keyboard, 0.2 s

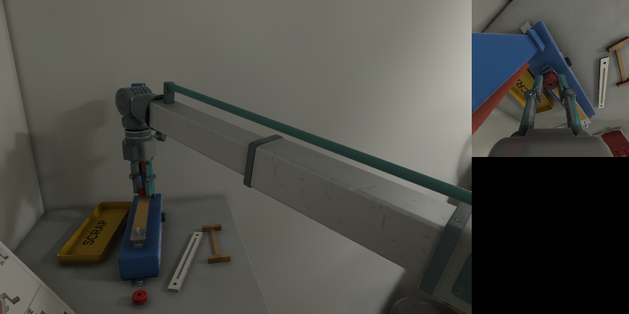R -244 345 820, 0 100 0, 93 0 -36, 26. Base. Camera 458, 0 30 95, 100 1 0

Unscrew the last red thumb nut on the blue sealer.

> s1 q24 x11
